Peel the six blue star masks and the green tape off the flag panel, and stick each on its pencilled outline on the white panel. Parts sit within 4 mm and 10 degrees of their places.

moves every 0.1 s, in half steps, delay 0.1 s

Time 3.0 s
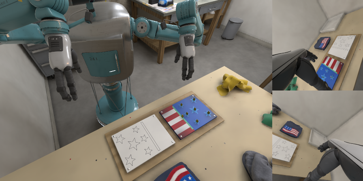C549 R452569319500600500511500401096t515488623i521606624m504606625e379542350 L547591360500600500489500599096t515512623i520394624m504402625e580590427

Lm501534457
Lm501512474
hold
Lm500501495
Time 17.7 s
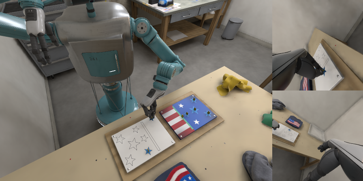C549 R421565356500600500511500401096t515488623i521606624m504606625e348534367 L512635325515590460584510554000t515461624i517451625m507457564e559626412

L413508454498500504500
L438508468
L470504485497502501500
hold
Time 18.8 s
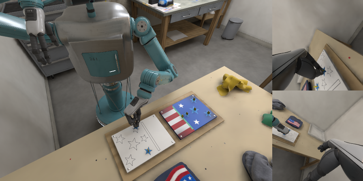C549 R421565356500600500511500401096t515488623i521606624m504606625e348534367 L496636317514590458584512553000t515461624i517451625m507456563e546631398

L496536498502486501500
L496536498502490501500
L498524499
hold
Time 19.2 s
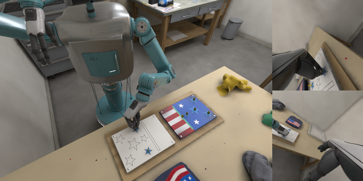C549 R421565355500600500511500401096t515488623i521606624m504606625e348534367 L496642316516591461580512559000t515461624i517451625m507456563e544633400

L500504500t503486495i501505497m500499500
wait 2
Lt501493498i500503499
Lt499500500i500499500m500501500
Lt500501500
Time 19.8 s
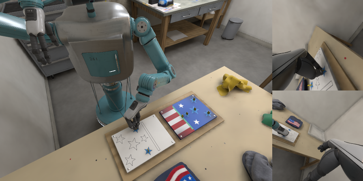C549 R421565356500600500511500401096t515488623i521606624m504606625e348534367 L496643316516590460580512559000t515461624i517450625m507455563e544634400

Lt500501500i500498501
R500500500 Lt501502500i500497501
Li499496501
Lt501508500i498486501m500501504
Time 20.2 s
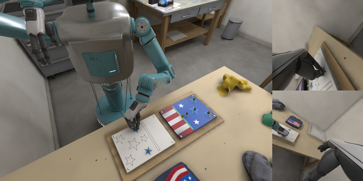C549 R421565356500600500511500401096t515488623i521606624m504606625e348534367 L496643316516590460580512559000t515464625i517449626m507456563e544634400

Li497485501m500501506
Lt500505500i499492500m500500506
Li500499499m500500503
Lm500500502
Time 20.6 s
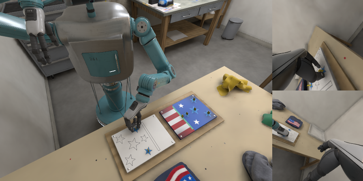C549 R421565356500600500511500401096t515488623i521606624m504606625e348534367 L496643316516590460580512559009t515470625i515437626m507456569e544634400

Lm500500502
Lm500500502
Lm500500502
Lt500501499m500500502
Lm500500502
Lt500500499m499500502
L500486500t500498501
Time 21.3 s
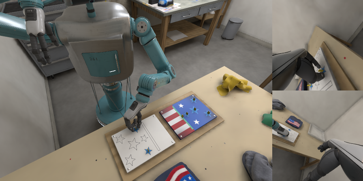C549 R421565356500600500511500401096t515488623i521606624m504606625e348534367 L496643316516590460580512559008t515471624i515438626m507457573e544634400

L500460500t500497501m500500501
L520450510
L552464526
L580484541500502500500
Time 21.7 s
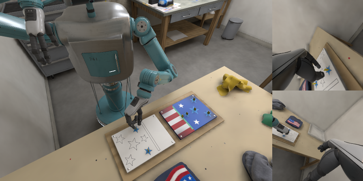C549 R420565355500600500511500401096t515488623i521606624m504606625e348534367 L499636318516590460580512559006t515468625i515438626m506457574e546632398

L595496551e564480577
L601500553500502500500e562476590
L601502553500502500500e558468594
L602500552500502500500e551462593
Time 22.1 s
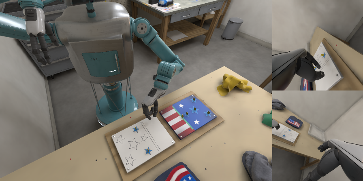C549 R420565356500600500511500401096t515488623i521606624m504606625e348534367 L518635328515590460581512557005t515468625i515438626m507457574e559627413

L602500552501502498500e540462590
L602500552501502498500e525470584
L602500552500502500500e510482577
L603502554500502500500e500492567
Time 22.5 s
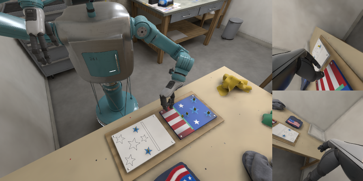C549 R420565356500600500511500401096t515488623i521606624m504606625e348534367 L540634340514590459582512556005t515468625i515438626m507457574e567620433

L603504554e493498555
L603504552503502499500e490502542
L603502552503502499500e494500530
L595506551
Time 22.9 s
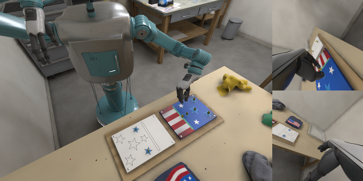C549 R420564356500600500511500401096t515488623i521606624m504606625e348534367 L561634351513590458583513554005t515468625i515438626m507457574e566619445

L587512546501502498500
L562512533
L530508515
hold
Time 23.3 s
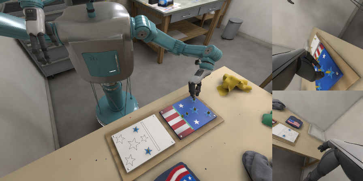C549 R421564356500600500511500401096t515488623i521606624m504606625e348534367 L577636359513590458584513553005t515468625i515438626m507457574e565619449

hold
hold
hold
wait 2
L500516500
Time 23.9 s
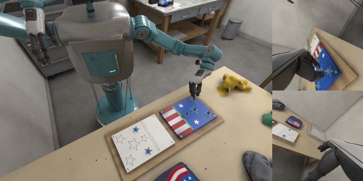C549 R421565356500600500511500401096t515488623i521606624m504606625e348534367 L577636359514590458584512553005t515468625i515438626m507457574e565619449

L500532500
L499534502
L499526502
hold
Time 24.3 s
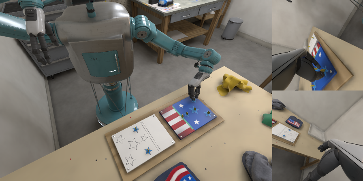C549 R421565356500600500511500401096t515488623i521606624m504606625e348534367 L577642359514590458584512553005t515468625i515438626m507457574e564621449

hold
L500502500
hold
hold
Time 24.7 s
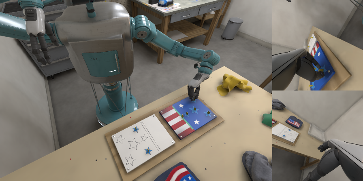C549 R421565356500600500511500401096t515488623i521606624m504606625e348534367 L577643359514590458584512553005t515468625i515438626m507457574e563621450

hold
Lt500494500i501505500
hold
Lt500494500i501506500
Lt500494500i500506500
Lt500495500i500506500
